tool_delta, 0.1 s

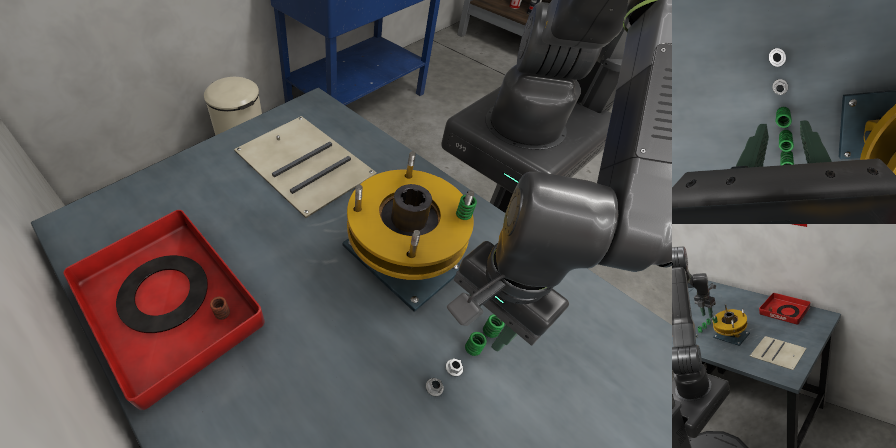R 194 513 250, 0 100 1, -64 -1 77, 39. Base. Camera 581, -1 77 64, 100 1 0

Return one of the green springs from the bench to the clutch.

R500499509501501500500 B500500500
